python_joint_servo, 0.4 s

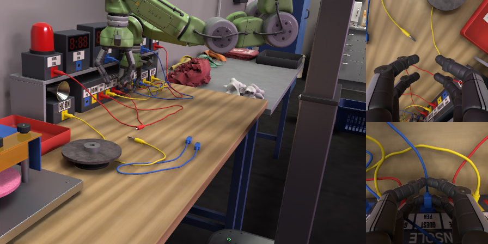R joints -23 30 21 46 140 115 75, 599 14 41, 6 -1 -100, 1 100 -1, 0, tips 18 -7 144, 18 6 143, -18 13 145, -18 -12 146. L joints 29 -17 85 49 111 159 -69, 440 400 179, 0 0 -100, 87 50 0, 27, tips 19 22 147, 18 -21 146, -18 -21 146, -18 21 146. Torso joints 771. Base. Camera -148 1423 461, 32 -89 -32, -93 -37 9
right.servo_j([-0.403, 0.517, 0.375, 0.798, 2.443, 2.005, 1.313])
right.gripper.move(0.000)
right.move_thumb(0.018, -0.007, 0.144)
right.move_index(0.018, 0.006, 0.143)
right.move_middle(-0.018, 0.013, 0.145)
right.move_ring(-0.018, -0.012, 0.146)
left.servo_j([0.514, -0.298, 1.478, 0.863, 1.931, 2.772, -1.205])
left.gripper.move(0.027)
left.move_thumb(0.019, 0.022, 0.147)
left.move_index(0.018, -0.021, 0.146)
left.move_middle(-0.018, -0.021, 0.146)
left.move_ring(-0.018, 0.021, 0.146)
torso.move(0.771)
base.move(0.000, 0.000, 0.000)

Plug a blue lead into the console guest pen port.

right.servo_j([-0.404, 0.515, 0.379, 0.800, 2.441, 2.012, 1.312])
right.gripper.move(0.010)
right.move_thumb(0.018, -0.020, 0.146)
right.move_index(0.018, 0.019, 0.146)
right.move_middle(-0.018, 0.019, 0.146)
right.move_ring(-0.018, -0.019, 0.147)
left.servo_j([0.516, -0.306, 1.484, 0.866, 1.931, 2.773, -1.208])
left.move_thumb(0.019, 0.022, 0.146)
left.move_index(0.018, -0.022, 0.147)
